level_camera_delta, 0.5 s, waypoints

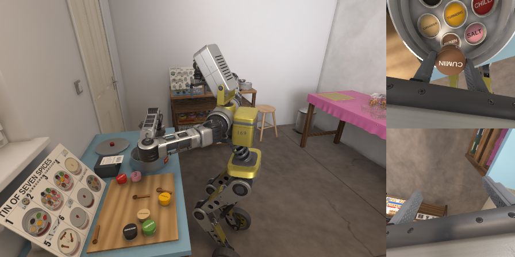R 27 430 1467, 0 100 0, -81 0 -59, 110. L -221 593 996, 0 100 0, 44 0 90, 50. Base. Camera 1508, -2 43 90, 100 4 0

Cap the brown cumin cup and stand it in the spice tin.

R500500500 L500565500500500500484
